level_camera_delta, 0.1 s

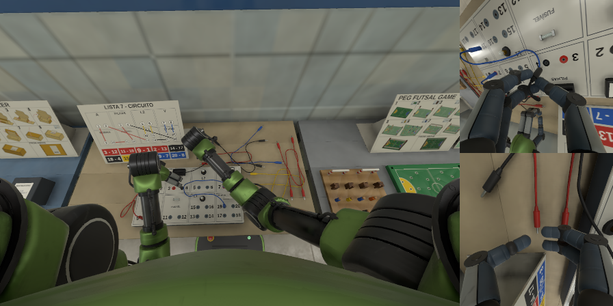R -141 785 426, 0 100 0, 12 0 -99, 15, tips 0 -17 129, 12 15 131, -12 15 131. L -223 716 243, 40 91 -2, -84 38 39, 0, tips 0 6 143, 12 -14 147, -12 -1 143. Base. Head 0 62. Camera 825, 0 88 47, 100 0 0

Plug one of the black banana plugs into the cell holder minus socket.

R503504500500501500499t500500501i500500500m500500500 L501503500500500501500t500491496i500513495m500501500 B500500500
